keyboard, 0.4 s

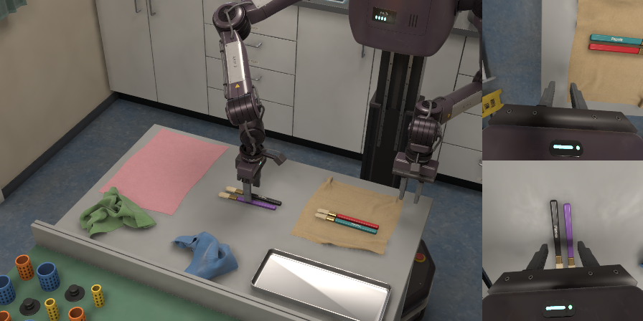R 16 1190 1368, 0 100 0, -38 0 -92, 59. L 450 1157 1296, -4 99 -10, -91 0 42, 30. Base. Camera 2069, -1 62 78, 100 1 0

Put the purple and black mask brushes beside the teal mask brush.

R> d2 s1
